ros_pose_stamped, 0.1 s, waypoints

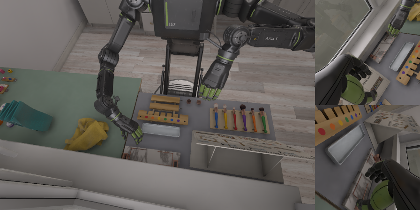R 600 -171 81, 50 3 -87, -7 100 0, 57, tips 15 11 124, 21 84 125, 4 83 125, -12 83 122, -28 86 109. L 411 145 292, 0 0 -100, -92 39 0, 38, tips 15 -20 125, 21 -73 125, 4 -73 126, -12 -74 122, -27 -76 109. Base. Camera 819 71 871, -46 -17 -87, -20 98 -8
right_pose: {position: {x: 0.6004, y: -0.1711, z: 0.0809}, orientation: {x: -0.032, y: 0.965, z: 0.008, w: 0.260}}
right_gripper: {position: 0.0568}
right_thumb: {thumb_x: 0.0150, thumb_y: 0.0115, thumb_z: 0.1245}
right_index: {index_x: 0.0210, index_y: 0.0835, index_z: 0.1254}
right_middle: {middle_x: 0.0040, middle_y: 0.0830, middle_z: 0.1254}
right_ring: {ring_x: -0.0125, ring_y: 0.0832, ring_z: 0.1221}
right_little: {little_x: -0.0276, little_y: 0.0865, little_z: 0.1090}
left_pose: {position: {x: 0.4113, y: 0.1450, z: 0.2915}, orientation: {x: -0.550, y: 0.835, z: -0.001, w: 0.001}}
left_gripper: {position: 0.0379}
left_thumb: {thumb_x: 0.0151, thumb_y: -0.0203, thumb_z: 0.1245}
left_index: {index_x: 0.0210, index_y: -0.0728, index_z: 0.1254}
left_middle: {middle_x: 0.0041, middle_y: -0.0735, middle_z: 0.1256}
left_ring: {ring_x: -0.0124, ring_y: -0.0738, ring_z: 0.1217}
left_little: {little_x: -0.0273, little_y: -0.0760, little_z: 0.1091}
base: {forward: 0.0000, left: 0.0000, turn_left: 0.000}

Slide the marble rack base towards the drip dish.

right_pose: {position: {x: 0.5926, y: -0.1599, z: 0.0878}, orientation: {x: 0.048, y: 0.965, z: 0.029, w: 0.258}}
right_gripper: {position: 0.0896}
right_thumb: {thumb_x: 0.0150, thumb_y: -0.0056, thumb_z: 0.1247}
right_index: {index_x: 0.0210, index_y: 0.0993, index_z: 0.1249}
right_middle: {middle_x: 0.0040, middle_y: 0.0991, middle_z: 0.1253}
right_ring: {ring_x: -0.0125, ring_y: 0.1002, ring_z: 0.1214}
right_little: {little_x: -0.0274, little_y: 0.0997, little_z: 0.1051}
left_pose: {position: {x: 0.4112, y: 0.1450, z: 0.2916}, orientation: {x: -0.555, y: 0.832, z: -0.002, w: 0.001}}
left_gripper: {position: 0.0376}
left_thumb: {thumb_x: 0.0148, thumb_y: -0.0200, thumb_z: 0.1250}
left_index: {index_x: 0.0209, index_y: -0.0730, index_z: 0.1254}
left_middle: {middle_x: 0.0041, middle_y: -0.0734, middle_z: 0.1257}
left_ring: {ring_x: -0.0124, ring_y: -0.0742, ring_z: 0.1217}
left_little: {little_x: -0.0272, little_y: -0.0758, little_z: 0.1091}
base: {forward: 0.0000, left: 0.0003, turn_left: 0.000}
